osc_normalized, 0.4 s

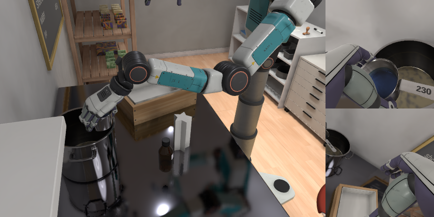R 448 58 509, 0 0 -100, 100 0 0, 93, tips 15 -10 122, 21 103 119, 4 105 123, -13 105 119, -28 101 98. L 681 351 231, 13 -28 -95, -91 -42 0, 72, tips 15 -5 123, 22 -95 121, 4 -89 123, -12 -93 119, -28 -92 103. Camera 546 1017 718, -8 -82 -57, -100 10 0

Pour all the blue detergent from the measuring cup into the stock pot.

[0.000, 0.000, 0.000, 0.000, 0.000, 0.000, -1.00, 0.000, 0.000, 0.000, 0.000, 0.000, 0.000, 0.000, 0.000, 0.000, 0.000, 0.000, 0.000, 0.000, 0.000, 0.000, 0.011, 0.023, 0.012, 0.137, 0.108, -0.081, -0.24, 0.000, 0.000, 0.000, 0.000, 0.000, 0.000, 0.000, 0.000, 0.000, 0.000, 0.000, 0.000, 0.000, 0.000, 0.000]
